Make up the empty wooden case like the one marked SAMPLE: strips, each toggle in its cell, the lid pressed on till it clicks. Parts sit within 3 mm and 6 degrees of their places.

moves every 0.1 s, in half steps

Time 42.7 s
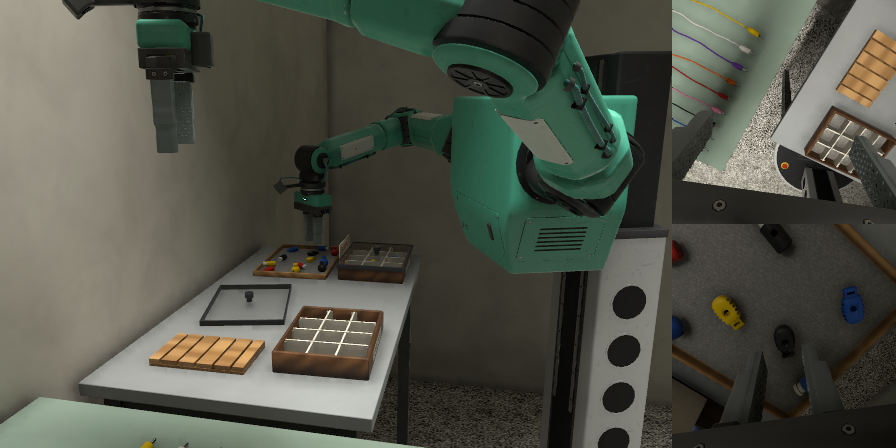C513 R485590607499600500440499580029e554519667 L454510410501600500491500600110e534482372

R502506500500480500500
R502506502500476498500
R502506502500476498500
R502508500500484500500
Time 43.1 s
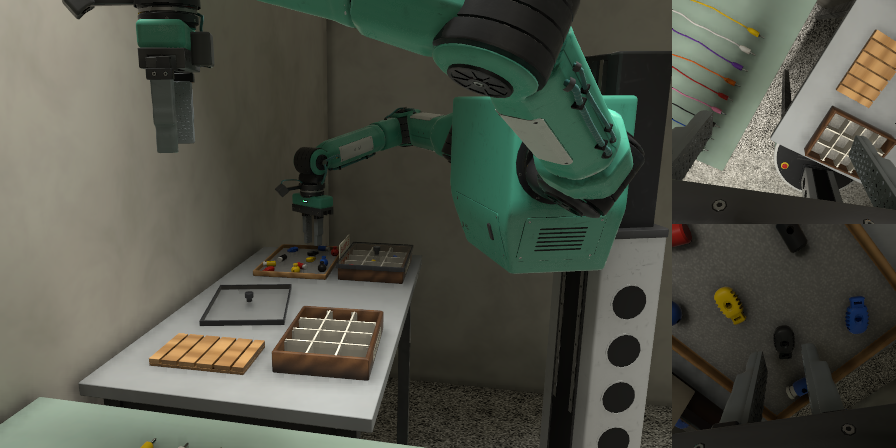C513 R485591607500600500428500570029e554519667 L454510410501600500491500600110e534482372

R502512500
R502518500
R502522500
R502526500
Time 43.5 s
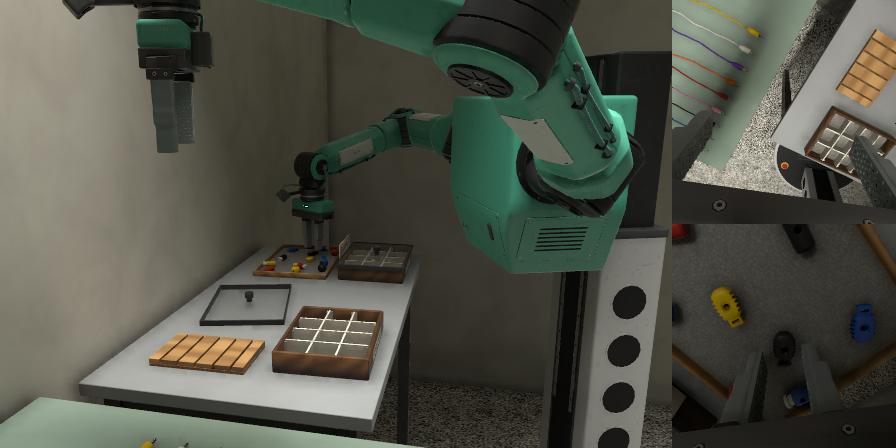C513 R485595607500600500426500568029e553519667 L454510410501600500491500600110e534482372

R502526500
R502522500
R502514500
hold
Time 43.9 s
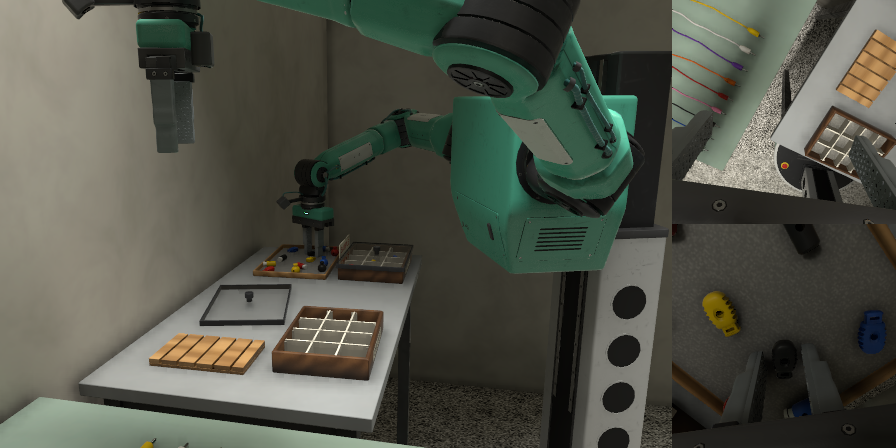C513 R485599607500600500426500568029e552520667 L454510410501600500491500600110e534482372

R502504500500500500471
hold
hold
hold
hold
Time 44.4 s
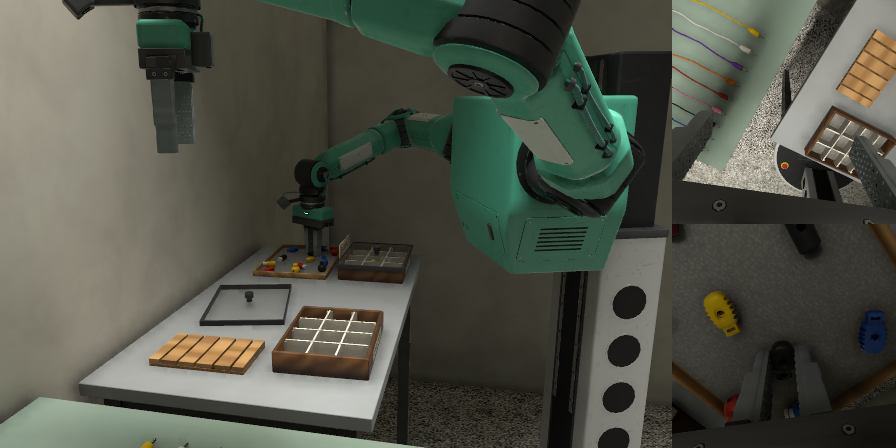C513 R485599607500600500426500568018e552520667 L454510410501600500491500600110e534482372

R502494500
R502480500
R502466500
R502460496500502500500
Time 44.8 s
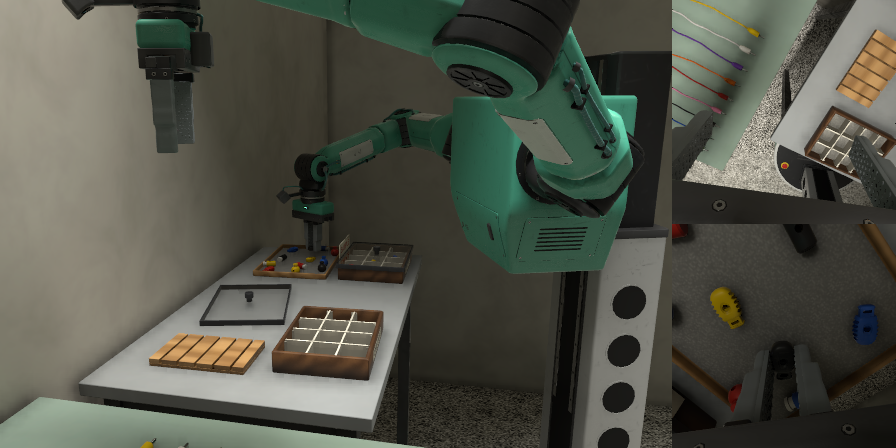C513 R485594607500600500427500568018e553520667 L454510410501600500491500600110e534482372

R502462478500504500500
R501470456500508500500
R502476426500516500500
R501480400500520500500e418468472
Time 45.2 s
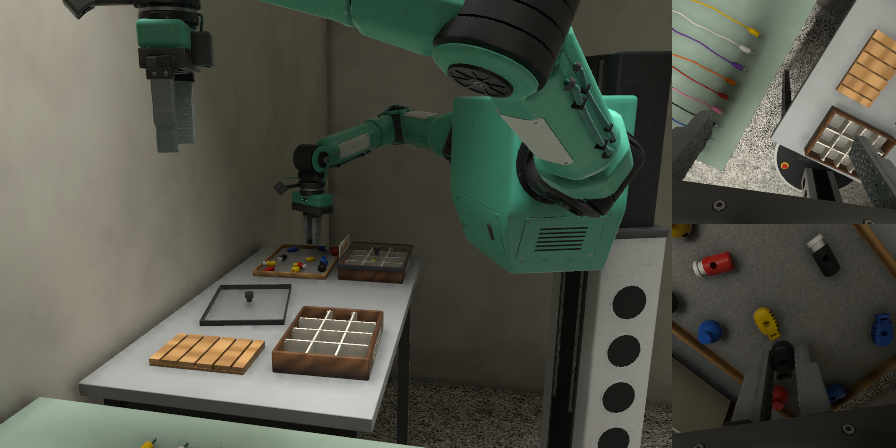C513 R485588596500600500433500574018e547517665 L454510410501600500491500600110e534482372

R501484382500524500500e397460458
R502486372498526500500e386462441
R502490368498526500500e385466433
R504492368498526502500e384472417
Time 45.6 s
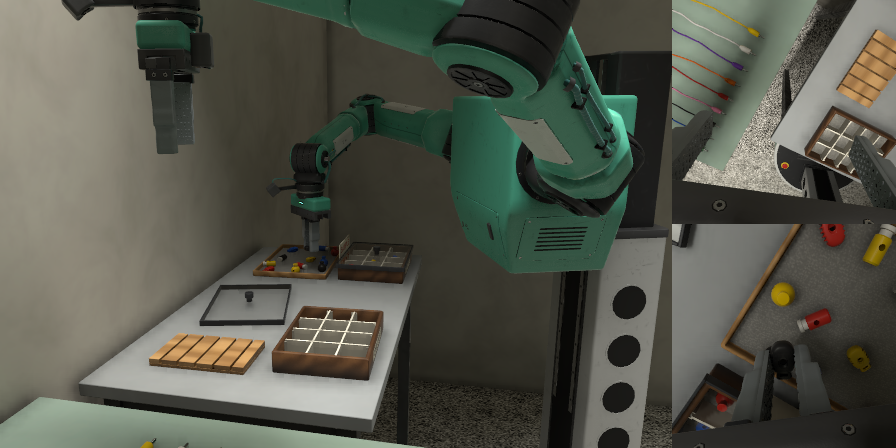C513 R485585569500600500448500585018e524509654 L454510410501600500491500600110e534482372

R504492368500528502500e386472409
R502494368498528500500e393478400
R502496368498526500500e402482392
R502498368498526500500e410486385
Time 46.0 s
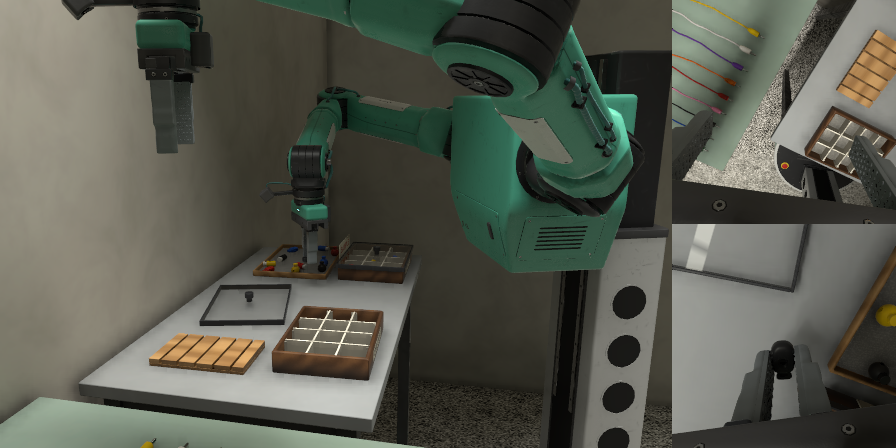C513 R486585541500600500465500594018e501504633 L454510410501600500491500600110e534482372

R502498368500528502500e417490373
R502500370500528502500e429494372
R504502370498526500500e441500371
R502500370498526500500e453502374
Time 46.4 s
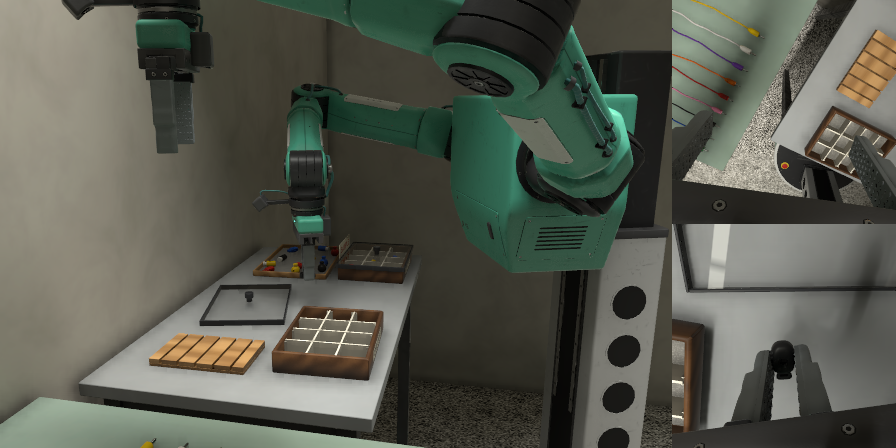C513 R486584513500600500485500599018e486502605 L454510410501600500491500600110e534482372

R502502370498528500500e462506369
R502504370498528502500e472508370
R502504370498526502500
R503506374500526500500
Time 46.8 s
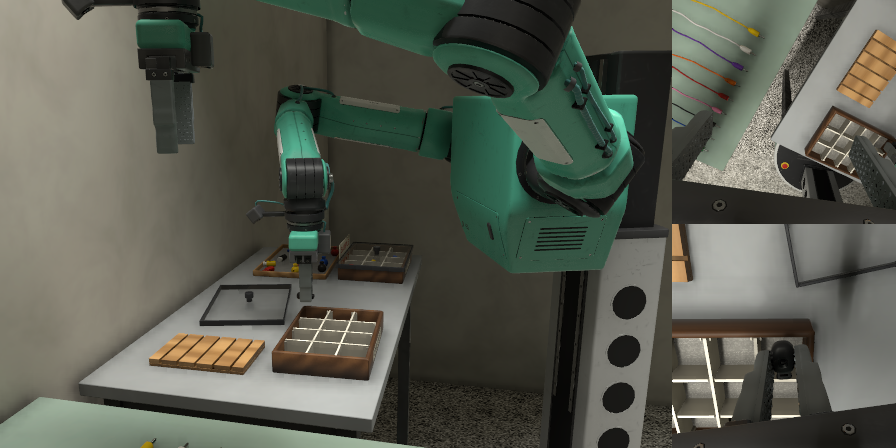C513 R486585485500600500504500600018e479504577 L454510410501600500491500600110e534482372

R503508386500524500500
R501512402498520502500
R499514428498514502500
R499514454498510500500
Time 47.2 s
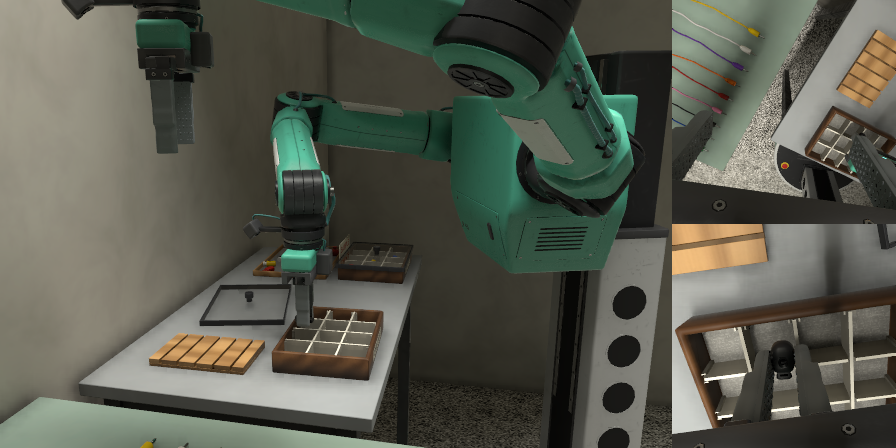C513 R487588466501600500518499598018e479507556 L454510410501600501491500600110e534482372

R499508480
R500502496
hold
hold
hold
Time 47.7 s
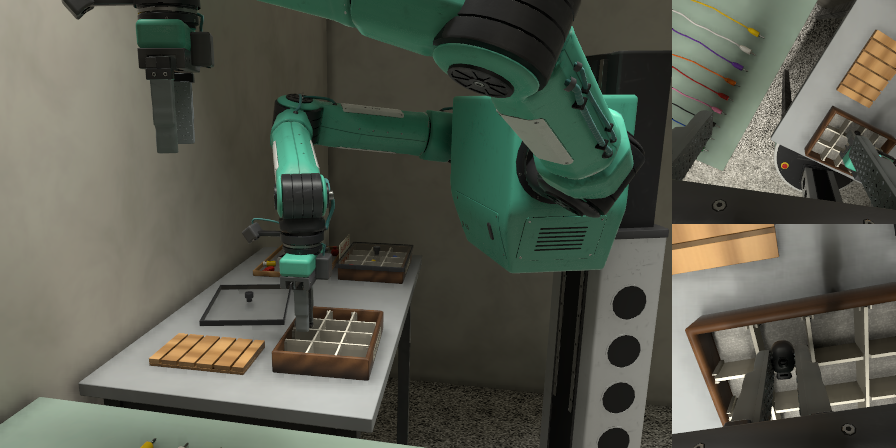C513 R487589464501600500519500598018e479509554 L454510410501600501491500600110e534482372

hold
hold
R500500504
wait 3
R500508500
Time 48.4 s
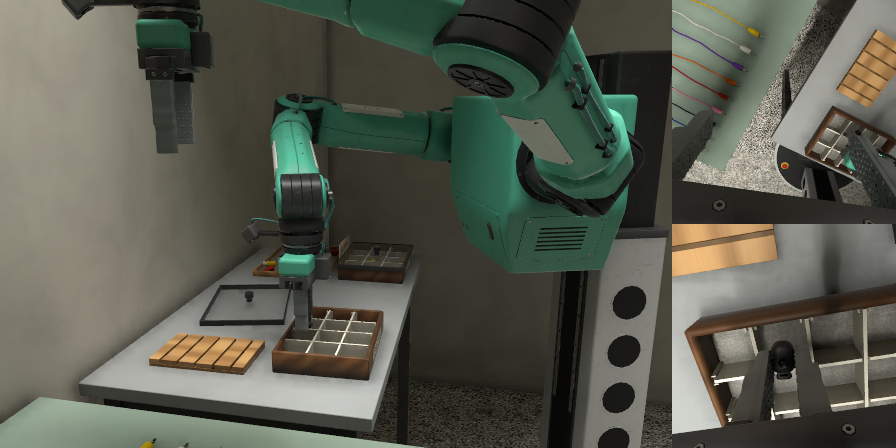C513 R486589465501600500519500598018e479509554 L454510410501600501491500600110e534482372

R498518500
R498528502
R500534502
R502532502
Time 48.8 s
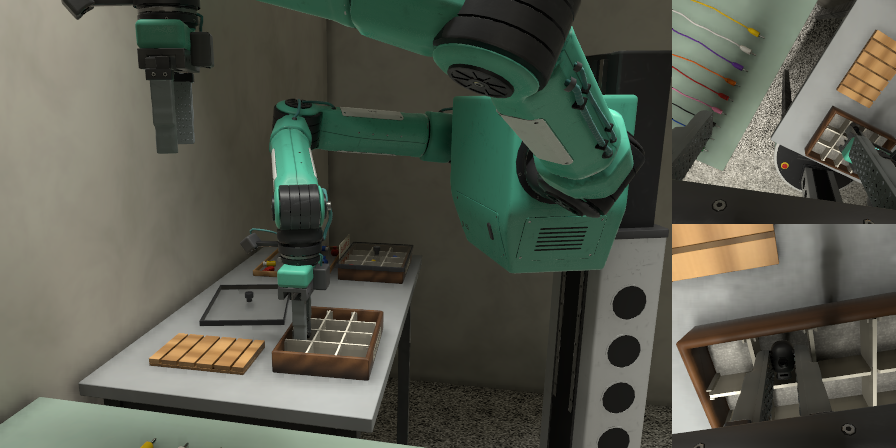C513 R486594464501600500519500598018e479512553 L454510410501600501491500600110e534482372

R502526502
R502518502
R502512502
hold
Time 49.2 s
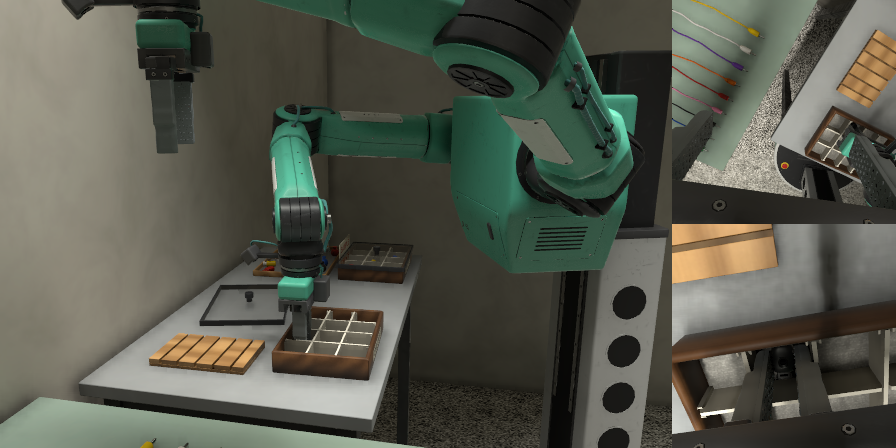C513 R486598465501600500519500598018e479514553 L454510410501600501491500600110e534482372

R502502500500502500510
R502500500500502500503
R502498502
R502486502
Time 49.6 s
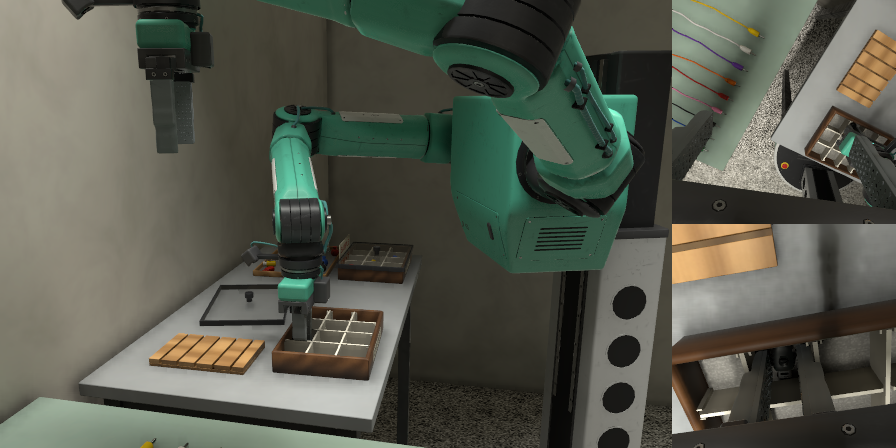C513 R486599464501600500520500598021e479514553 L454510410501600501491500600110e534482372

R502470502
R502456500
R502450504500496500500
R496460524500482502500
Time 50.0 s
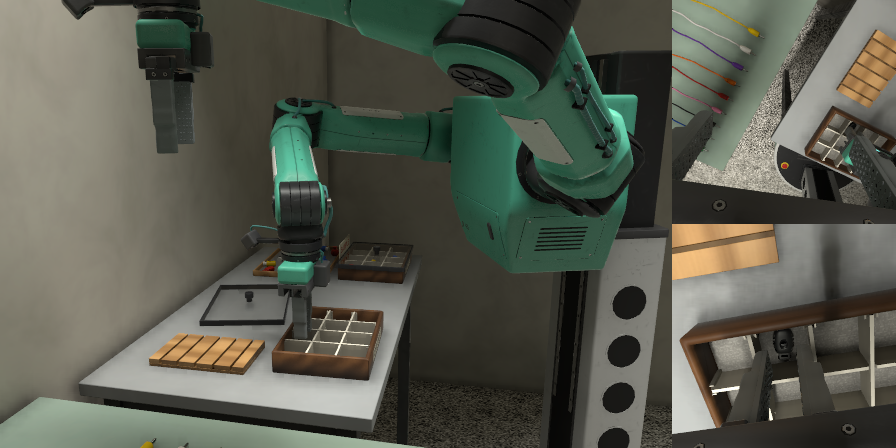C513 R486590465501600500519500598021e479510554 L454510410501600501491500600110e534482372

R490474547500464500504
R484482577500440500500e494486576
R481486599500422500500e497488598
R480490613500412500500e502494612
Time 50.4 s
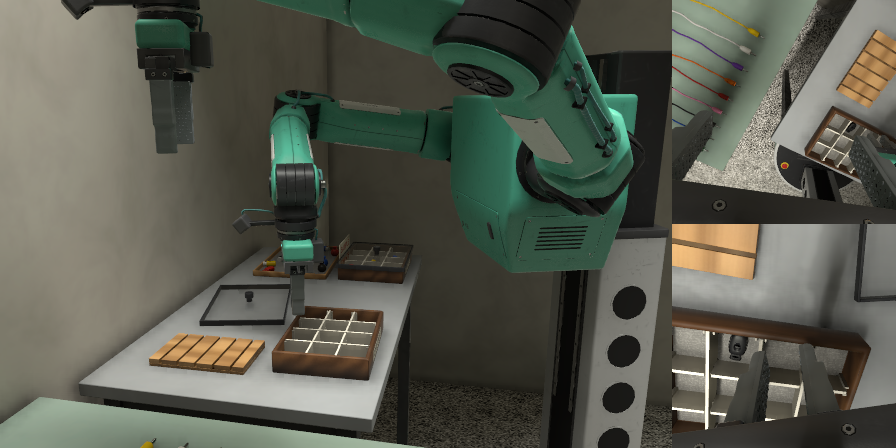C513 R483586479500600500479500598025e478506569 L454510410501600501491499600110e534482372

R477494619500406500500e507502617
R475496618500404500500e515502619
R477498621500402498500e523500618
R477498621502402498500e530504615
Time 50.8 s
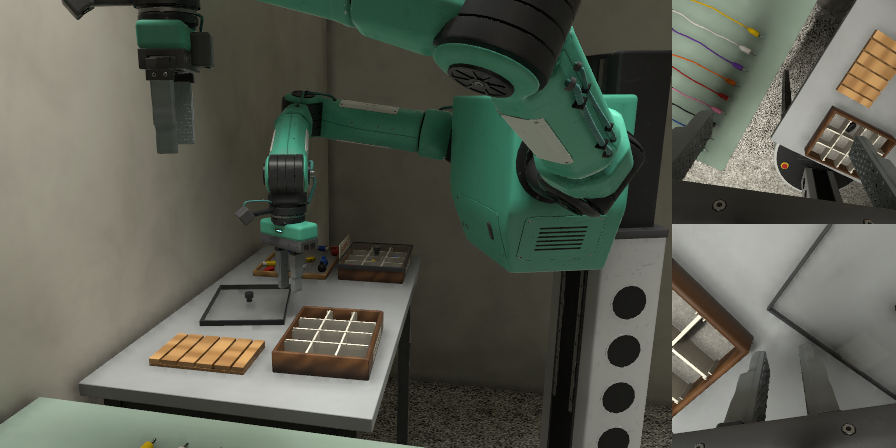C513 R477585504500600499421501561025e481507595 L454510410501600501491500600110e534482372

R477498619502404500500e536506611
R477500619500404500500e544510612
R477502621500404500500e550508606
R477502621500404500500e556508603
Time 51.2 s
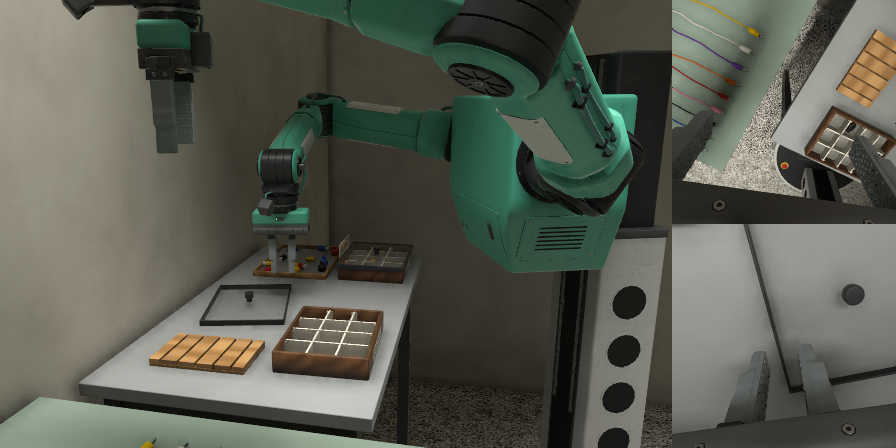C513 R472585529501600499400500495025e491508618 L454510410501600501491500600110e534482372

R477502619500402500500e559510593
R475504618500402500500e562510585
R475506620502402500500
R477508621502404500500
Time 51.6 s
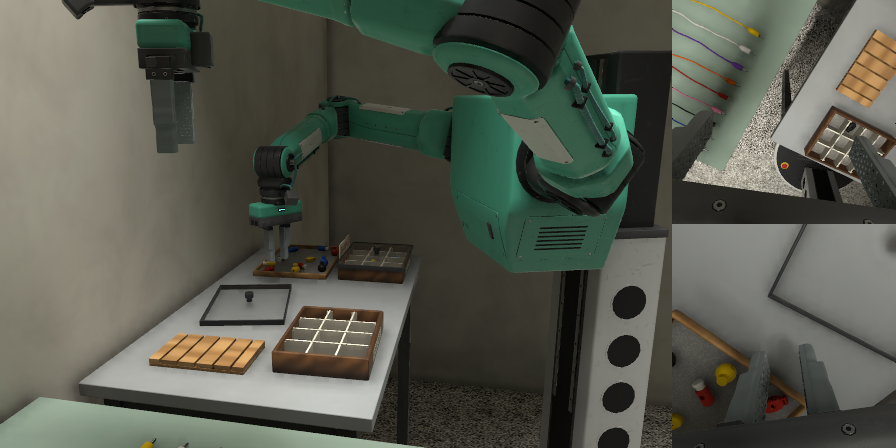C513 R466585555501600499427500431025e504510637 L454510410501600500491500600110e534481372

R479512617500406500500
R480514609500412500500
R481516595500422500500e547510540
R487518569502442502500e532504524
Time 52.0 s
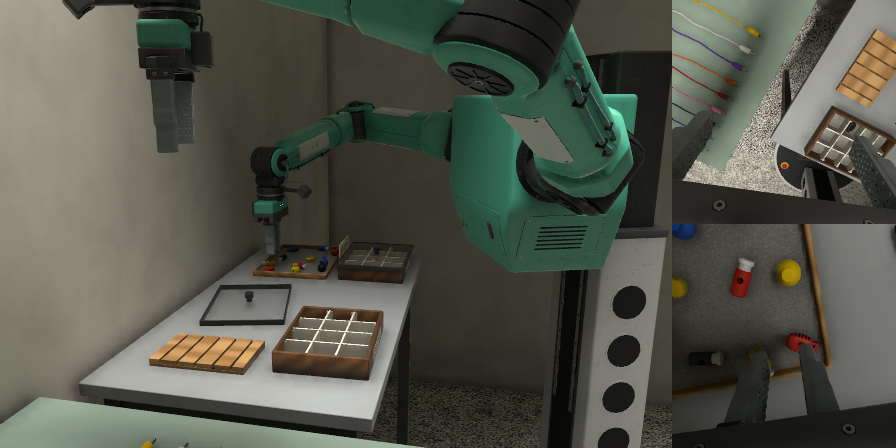C513 R461588577501600499482499402025e517514650 L454510410501600500491500600110e534481372

R493520546502462502500
R496512522502480502500
hold
hold
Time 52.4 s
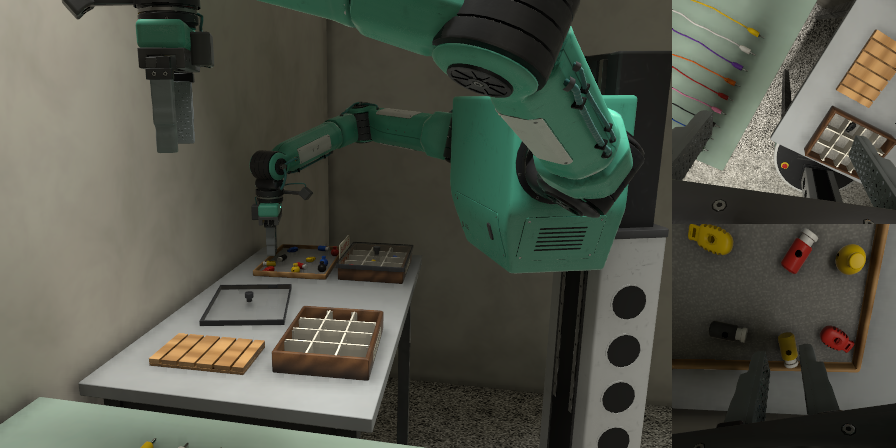C513 R460591584500600500501500400025e520515652 L454510410501600500491500600110e534482372

hold
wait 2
R502500498
hold
R502500498
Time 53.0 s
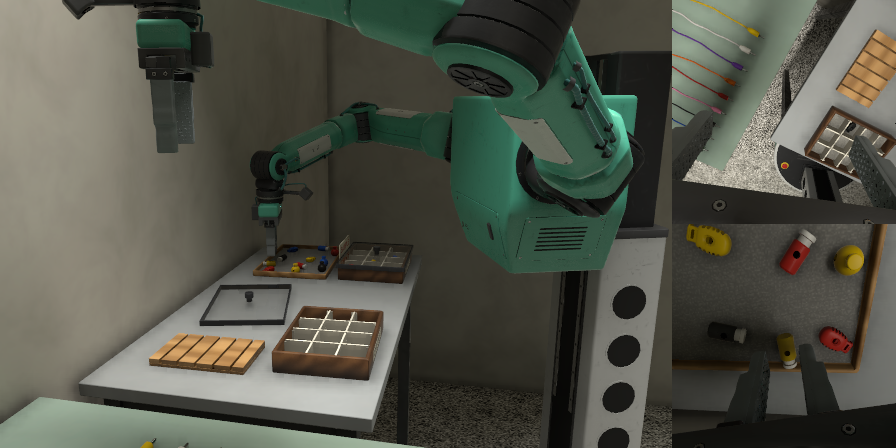C513 R460591583500600500500500400025e520515652 L454510410501600500491500600110e534482372

hold
hold
R496506498
R490514497
R492520497
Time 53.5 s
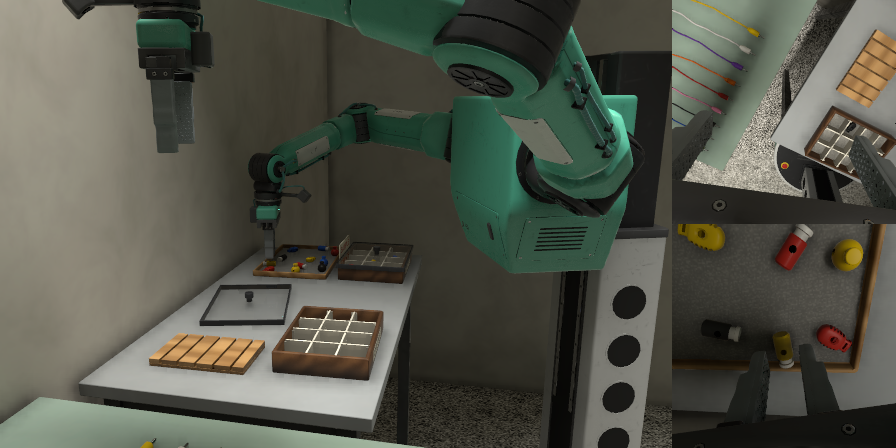C513 R459593583500600500500500400025e519515651 L454510410501600500491500600110e534482372

R498522500
R502524502
R502526502
R502520500
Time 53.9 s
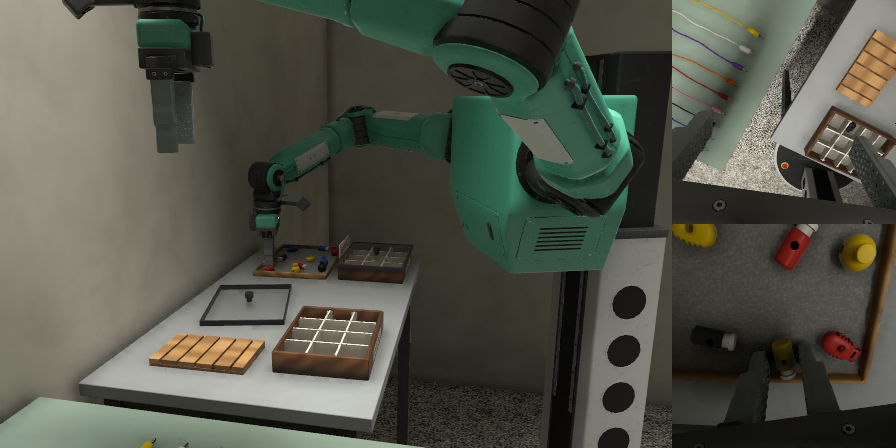C513 R458598583500600500500500400025e518517650 L454510410501600500491500600110e534482372

R502512498
hold
R502502500500500500475
hold
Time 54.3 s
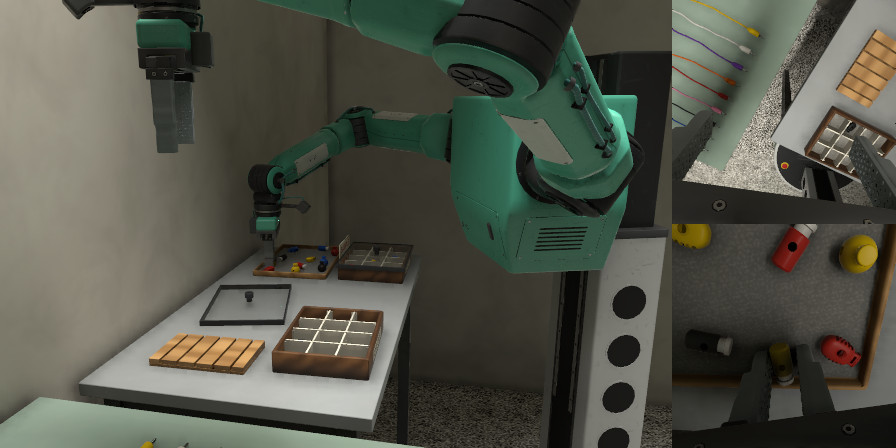C513 R459599583500600500500500400014e517517650 L454510410501600500491500600110e534482372

hold
hold
R502498500
R502488500
R502476500
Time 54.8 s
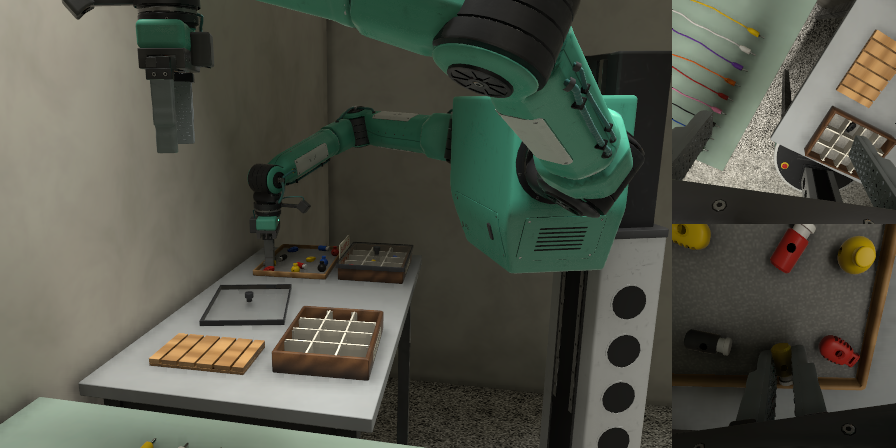C513 R459598583500600500500500400013e518517650 L454510410501600500491500600110e534482372

R502466500
R502462496
R505462482
R511466461500502500500
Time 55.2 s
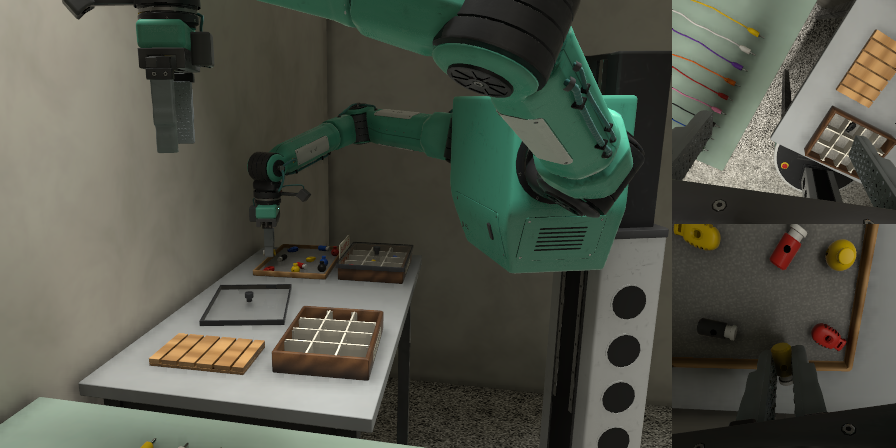C513 R459591581500600500500500400013e518515650 L454510410501600500491500600110e534482372

R519474431500504500500e466478471
R527480408500504500500
R530482390500506500500
R535486380500506500500
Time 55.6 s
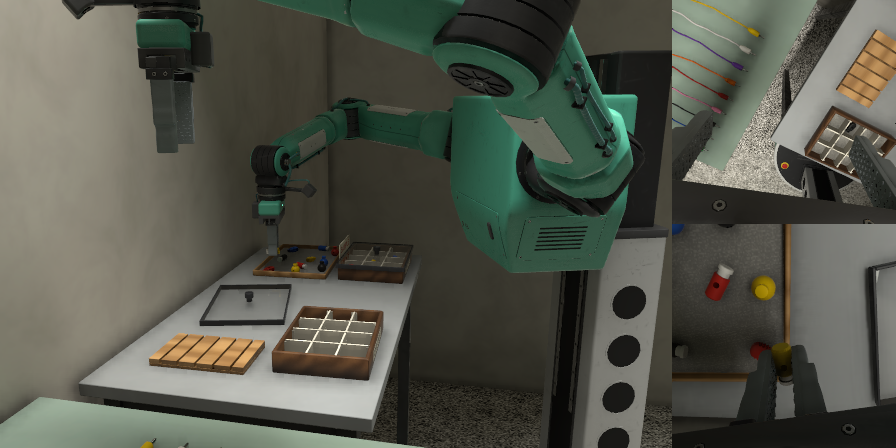C513 R464586563500600500497500400013e509511642 L454510410501600500491500600110e534482372

R535490376498506500500e433488427
R535492376498506500500e432484415
R537494376498506500500
R537496376500506500500
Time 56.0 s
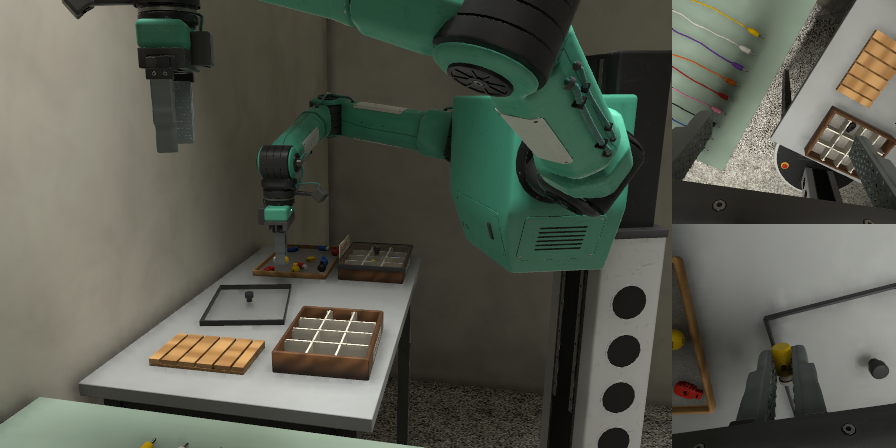C513 R471584537500600500492500400013e495508625 L454510410501600500491500600110e534481372

R535500376500508500500
R535500376498508500500e448496390
R535500376498506500500
R535500376498506500500
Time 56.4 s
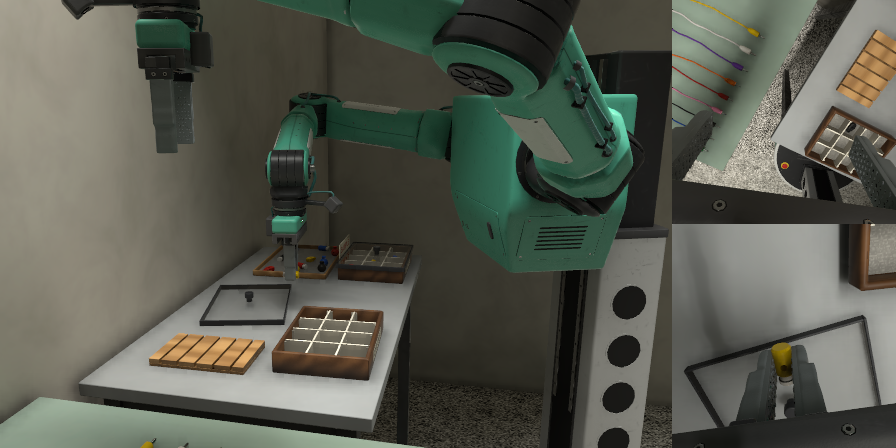C513 R479584511500600500487500401013e483508601 L454510410501600500491500600110e534481372

R535506376498506500500
R535508380498506500500
R532508394498506500500e488502391
R529510410500506500500e493506405
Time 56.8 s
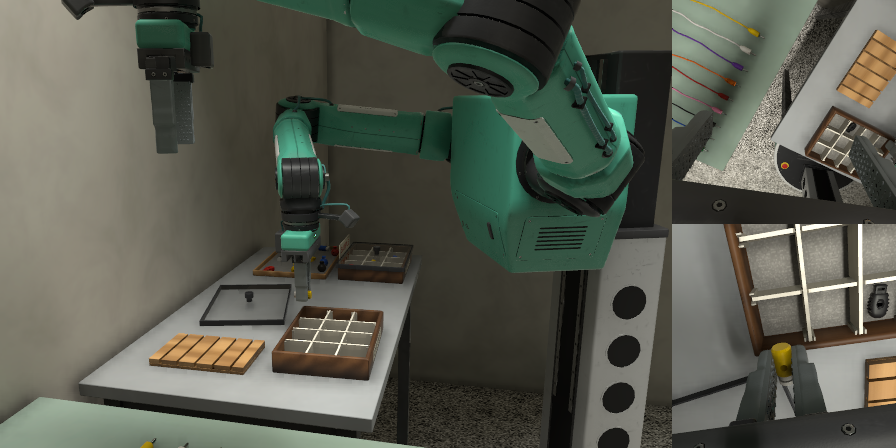C513 R486585486501600500482500402013e478509576 L454510410501600500491500600110e534482372

R519514435e497512432
R513516457498502502500
R505512480
hold
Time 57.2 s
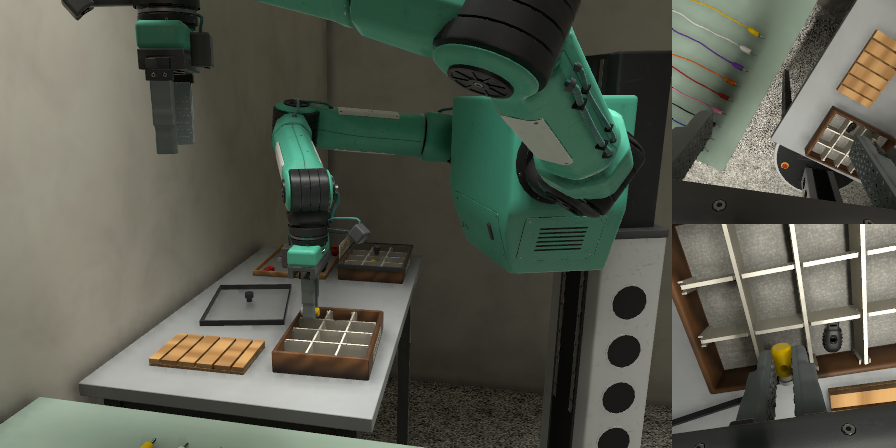C513 R489588475501600500480500402013e478512565 L454510410501600501491500600110e534482372

R502500502
hold
hold
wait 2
R502500504
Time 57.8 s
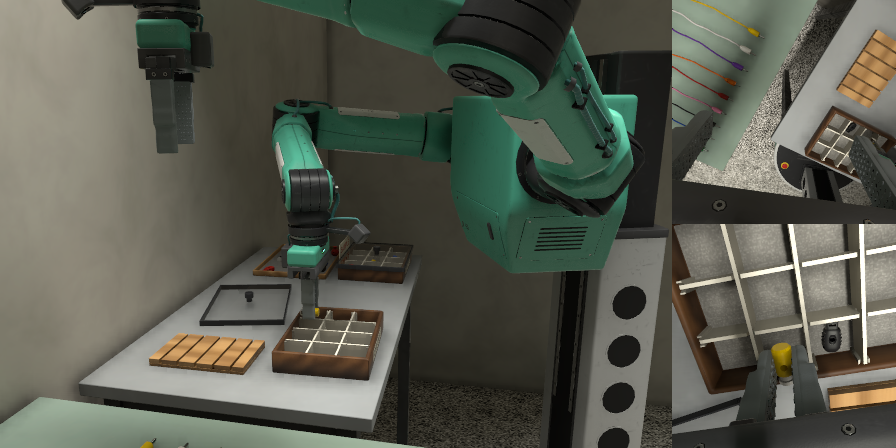C513 R489588475500600500481500402013e478512565 L454510410501600500491500600110e534482372

hold
hold
hold
R502508502
R502518502
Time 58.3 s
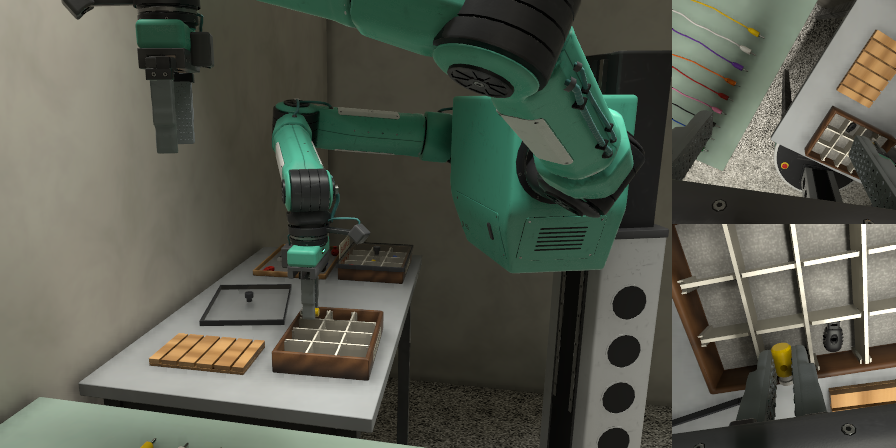C513 R489589476500600500481500402013e478512566 L454510410501600501491500600110e534482372

R502528500
R502534500
R502534502
R502528502
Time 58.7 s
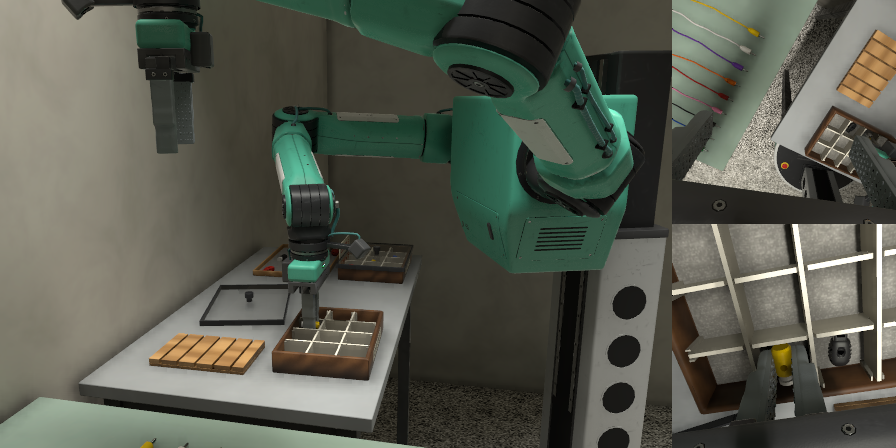C513 R489595476501600500480500402013e478516565 L454510410501600501491500600110e534482372

R502518502
R502510500
R502504502
R502502502500500500510
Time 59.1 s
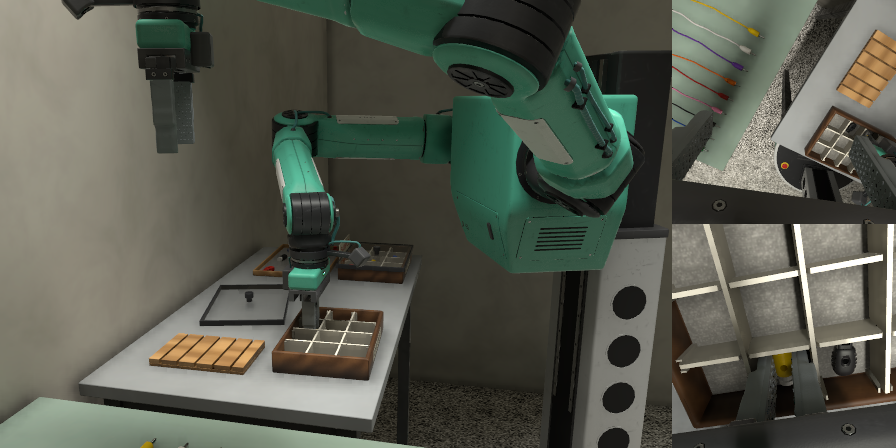C513 R489598476501600499480500402013e477517565 L454510410501600501491500600110e534482372

R502500502500500500505
R502498500
R502486502
R500470502
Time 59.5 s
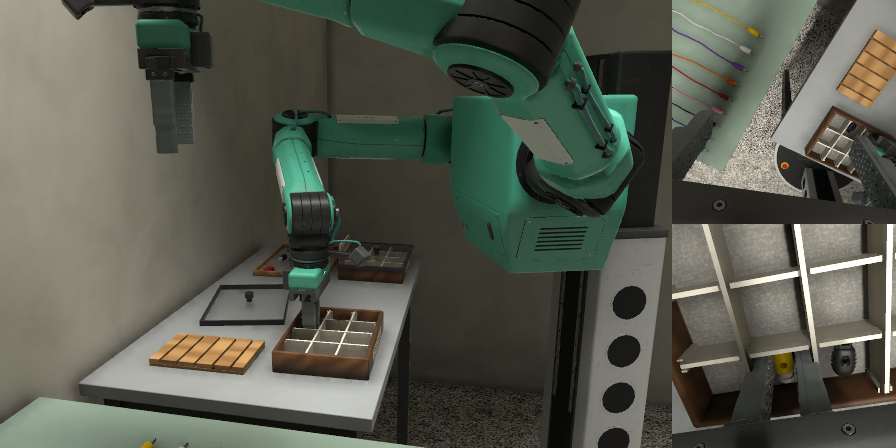C513 R489597476501600500480500402018e477517565 L454510410501600501491500600110e534482372

R500458502
R502452498
R501454490
R496460480500500500503
